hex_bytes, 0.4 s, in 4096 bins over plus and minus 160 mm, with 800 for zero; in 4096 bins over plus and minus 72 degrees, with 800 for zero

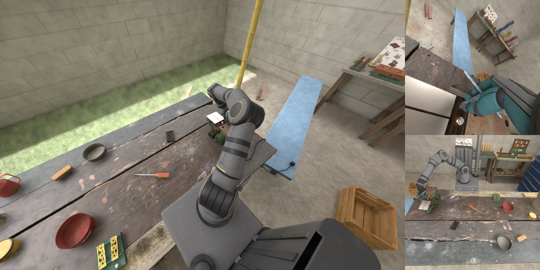R 148 595 604, -9 99 -13, 98 11 16, 3, tips 13 32 105, 20 49 106, 5 47 105. Base. Head -38 52. Camera 1560, 0 78 62, 100 0 0

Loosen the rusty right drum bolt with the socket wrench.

7E47CE8176D4877806FF7800800800800800800800800800800800800800800
